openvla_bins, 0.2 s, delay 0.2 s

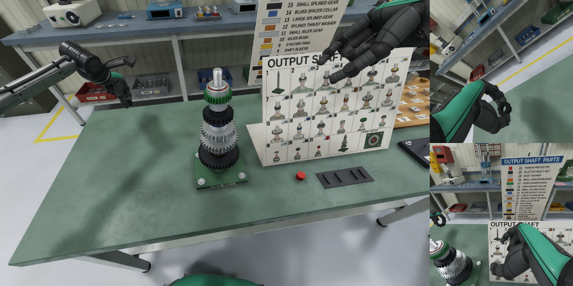R 203 -134 286, -59 48 65, 10 -75 65, 32, tips 16 15 125, 15 79 126, 6 44 74, -10 40 66, -21 39 60. L -329 -155 611, 3 66 75, 25 72 -64, 26, tips 16 -25 124, 23 -66 125, 7 -66 126, -10 -42 56, -22 -42 51. Base. Camera 431, -3 -66 -75

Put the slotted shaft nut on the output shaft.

128 128 128 128 128 128 84 128 128 128 128 128 128 128 128 128 128 128 128 128 128 128 153 129 100 128 136 136 30 128 128 128 128 128 128 128 128 128 128 128 128 128 128 128 128 128 128
